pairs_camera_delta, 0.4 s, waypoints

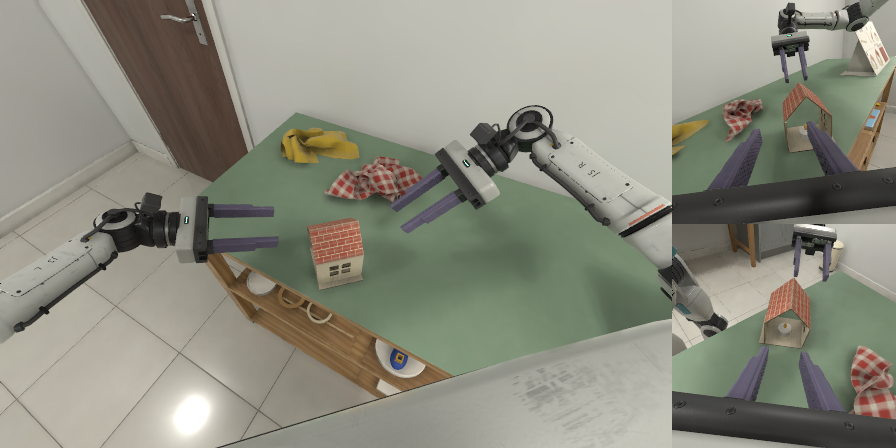R 140 -17 572, -72 55 42, -24 -77 60, 48. L -137 5 574, 94 -3 35, 24 77 -60, 70. Base. Head -14 52. Camera 1349, 0 -61 -79

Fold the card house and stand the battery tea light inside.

R: position x=+17 y=-18 z=-17 rotation rx=-0.2 ry=-0.1 rz=-0.1 grip=+36 | L: position x=+0 y=+0 z=+0 rotation rx=+0.0 ry=+0.0 rz=+0.1 | base forward=+0 left=+0 turn_left=+0.0 | head pan=+0.1 tilt=-0.1
